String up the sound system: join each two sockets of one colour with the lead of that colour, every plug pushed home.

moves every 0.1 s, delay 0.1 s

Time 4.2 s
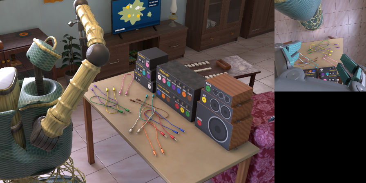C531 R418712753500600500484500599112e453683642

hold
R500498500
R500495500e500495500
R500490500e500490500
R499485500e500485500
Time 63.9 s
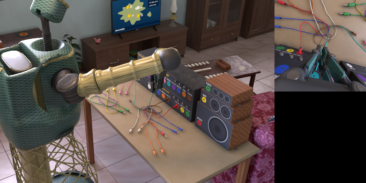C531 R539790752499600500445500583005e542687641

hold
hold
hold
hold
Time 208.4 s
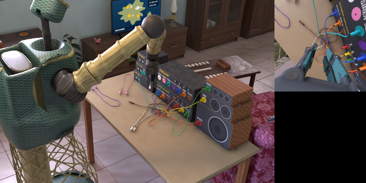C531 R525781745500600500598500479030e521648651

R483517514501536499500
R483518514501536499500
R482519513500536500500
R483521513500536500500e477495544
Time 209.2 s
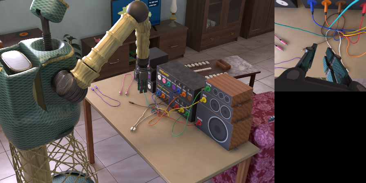C531 R510799756500600500525500403030e502642688

R484530512500536499500e492516532
R484533512500536499500e496521531
R487534511501533500500e497522529
R490533508501529500500e496522528
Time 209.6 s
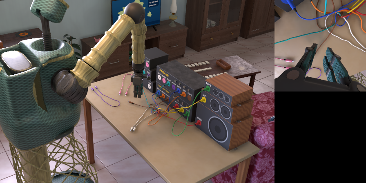C531 R503813762500600500471500404030e497649703

R493528505500521500500e499520521
R496521503500512500500e504516512
R499512500500505500500e504510505
R500506499e501504502
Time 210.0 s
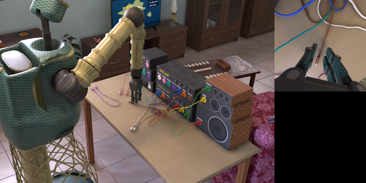C531 R501824764500600500446500416030e497658712

Re500501501
hold
hold
hold
hold
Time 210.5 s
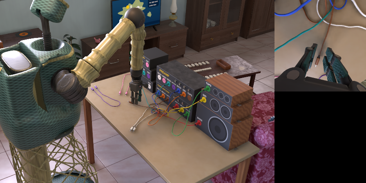C531 R501825764500600500446500416030e498659713

R499505499500501500488
R498510497
R498512498500501500500
R499511499
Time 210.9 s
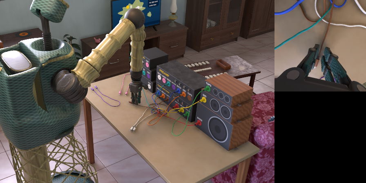C531 R500828763500600500445500416018e498660714

R500508500
R500505500
R500502500
hold
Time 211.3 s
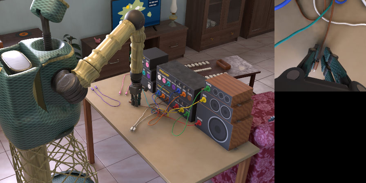C531 R500831763500600500445500417018e498663716

hold
R500501500
R500502500
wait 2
R500502500500500500491
R500502500500500500491
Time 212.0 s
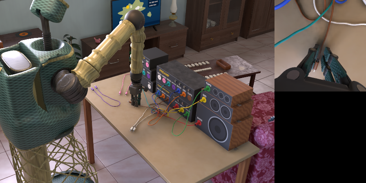C531 R500831763500600500445500417018e498663716

R500502500500500499492
R500501500500500499492
hold
hold
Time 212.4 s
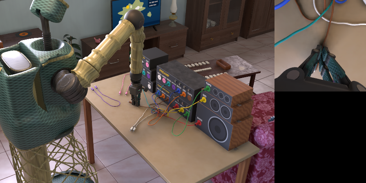C531 R500831763500600500445500417006e497663717

R500492500500496500500
R501476500500489500500
R501461498499480500500
R501455496499471500500
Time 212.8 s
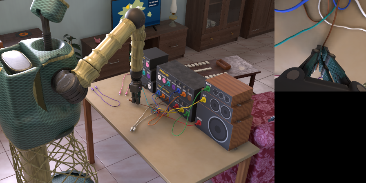C531 R500825763500600500455500411006e498660713

R503455495500465500500
R504459495500464501500
R505462493499464501500
R506465491499464501500e521495454
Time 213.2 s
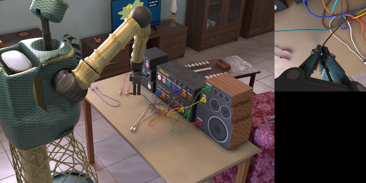C531 R502806760501600500505500400006e506651694

R507468490500464501500
R508470489500464500500
R510472487500465500500
R511474484499464500500
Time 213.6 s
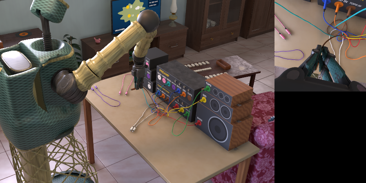C531 R505791756501600500557500418006e515649673

R512477482499464500500
R514480481500464501500
R515484480500464501500
R516487478500464500500e512510462
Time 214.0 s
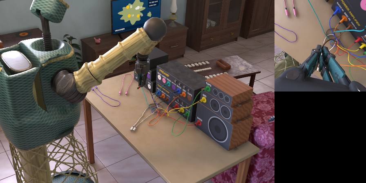C531 R511782748500600501591500459006e523652654

R516490478500464500500
R517492477499464500500
R518495476499464500500
R519497477500465500500
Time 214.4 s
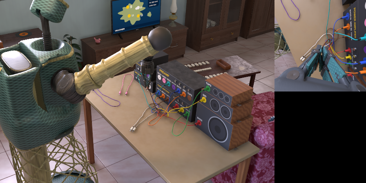C531 R519777738500600501599500513006e529658637

R519500477500464500500
R519501476499464500500
R520502476499464500500
R520504477500464500500
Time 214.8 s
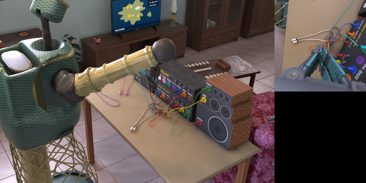C531 R528777727500600500579500562006e533666621

R521505477500464500500
R522506477500464500500
R524507477500464500500
R525509477500464500500
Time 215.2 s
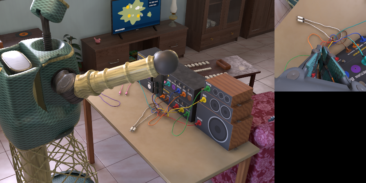C531 R537780717499600501535500594006e535675608

R527510478499464500500
R530511479499464500500
R534512482500464500500
R537513487500466500500
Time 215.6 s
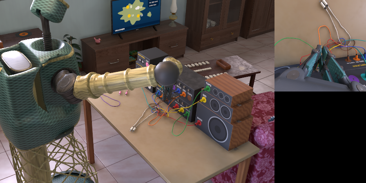C531 R550784707499600500481500598006e535683598

R536511494500471499500
R532508504500480499500
R525504509500489499500
R517501510500495499500
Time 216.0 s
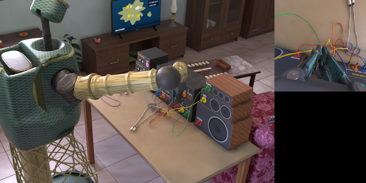C531 R566789706499600500447500585006e537689597

R509499507
hold
hold
hold
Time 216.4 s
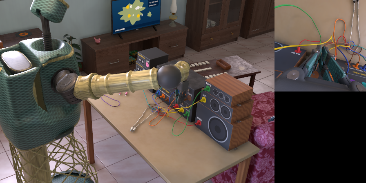C531 R569789708499600500445500583006e538690601

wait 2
R502500501500498500500
R504500502500497500500
R504500503500498500500
R504499504
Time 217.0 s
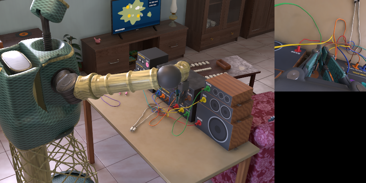C531 R570789709499600500443500582006e539690601

R504499504
R504499503
R503500502
hold
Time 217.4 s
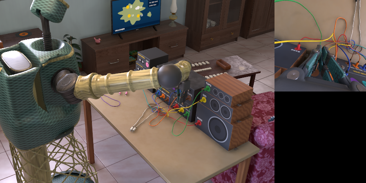C531 R572789710499600500442500582006e539690603

hold
R504499502
R507499504
R508499506
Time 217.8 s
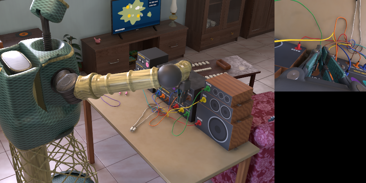C531 R573789710499600500442500582006e539690604

R508499506
hold
hold
R504499503
